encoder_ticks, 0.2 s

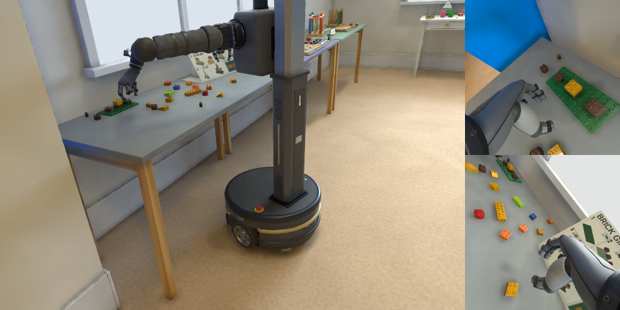R joints 90 56 -88 124 75 -58 27, 469 -123 903, 0 0 -100, 70 71 0, 46, tips 15 16 124, 23 77 126, 6 77 125, -10 40 66, -21 40 59. L joints 84 78 -92 107 59 -95 128, 465 498 835, 13 -11 -98, 10 -99 12, 46, tips 15 -16 125, 24 -77 126, 6 -77 125, -10 -40 66, -21 -39 60. Torso joints 589. Base. Camera -1044 1208 1266, 67 -60 -44, -69 -72 -6
3071,2685,1045,3456,2905,1390,2352,46,15,16,124,23,77,126,6,77,125,-10,40,66,-21,40,59,3005,2941,996,3265,2715,967,3503,46,15,-16,125,24,-77,126,6,-77,125,-10,-40,66,-21,-39,60,589,0,0,2048

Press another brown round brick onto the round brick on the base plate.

3071,2685,1045,3456,2905,1390,2353,46,15,16,124,23,77,126,6,77,125,-10,40,66,-21,40,59,2992,2941,991,3383,2694,895,3536,46,15,-16,125,24,-77,126,6,-77,125,-10,-40,66,-21,-39,60,589,0,0,2048
